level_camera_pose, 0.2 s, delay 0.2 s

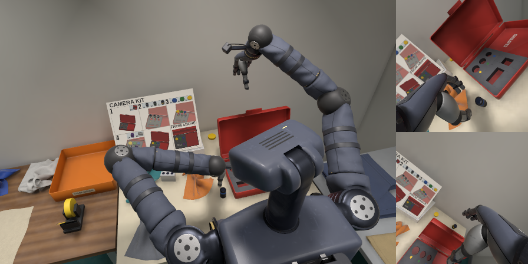R 134 489 883, 0 100 0, -22 0 98, 96, tips 15 -12 123, 21 106 124, 4 106 125, -13 107 122, -28 104 102. L 35 847 691, 0 100 0, -6 0 -100, 48, tips 15 -17 124, 24 -82 126, 6 -79 125, -10 -40 65, -21 -39 59. Base. Camera 977, -4 64 76, 100 7 0
R533622471500600500478500598096t500500500i500500500m500500500r500500500l500500500 L509712423500600500494500400048t500500500i500500500m500500500r500500500l500500500 B500500500

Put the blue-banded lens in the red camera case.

L512721423500600500494500400056t500506500m500497500r500500501l500500502
